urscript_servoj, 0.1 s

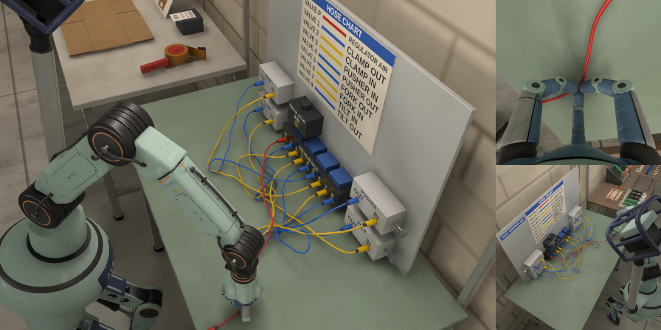R joints 24 27 100 5 45 -4, 441 -202 18, -1 0 -100, 92 -40 -1, 3, tips 0 -9 134, 8 6 134, -8 5 134. Torso joints 221. Base. Camera 447 -811 1105, 1 72 -70, 100 -2 0
servoj([0.4123, 0.4788, 1.7368, 0.0955, 0.7792, -0.0671])
rq_move(250)
set_thumb([0.000, -0.009, 0.134])
set_index([0.008, 0.006, 0.134])
set_middle([-0.008, 0.005, 0.134])
set_torso([0.221])
set_base([0.000, 0.000, 0.0000])

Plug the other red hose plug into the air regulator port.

servoj([0.4076, 0.5377, 1.6347, 0.0917, 0.8177, -0.1736])
rq_move(255)
set_thumb([0.000, -0.004, 0.131])
set_index([0.004, 0.002, 0.130])
set_middle([-0.003, 0.001, 0.130])
